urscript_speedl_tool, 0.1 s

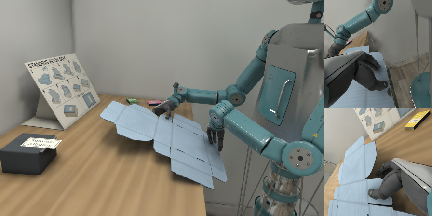R 26 395 1013, 3 22 -97, -91 41 7, 47, tips 16 16 124, 21 78 125, 4 78 125. L 268 444 902, 22 97 8, 20 3 -98, 47, tips 15 -16 125, 21 -77 125, 4 -78 125. Base. Camera 439, 3 32 95, 100 -8 0

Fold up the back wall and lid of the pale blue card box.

speedl(in_tool([0.010, -0.005, 0.066, 0.00, 0.02, -0.04]), a=5) # right
rq_move(130) # right
set_thumb([0.000, 0.000, 0.000]) # right
set_index([0.000, 0.000, 0.000]) # right
set_middle([0.000, 0.000, 0.000]) # right
speedl(in_tool([0.005, -0.001, -0.012, 0.00, 0.00, 0.00]), a=5) # left
rq_move(131) # left
set_thumb([0.000, 0.000, 0.000]) # left
set_index([0.000, 0.000, 0.000]) # left
set_middle([0.000, 0.000, 0.000]) # left
set_base([0.000, 0.000, 0.00])
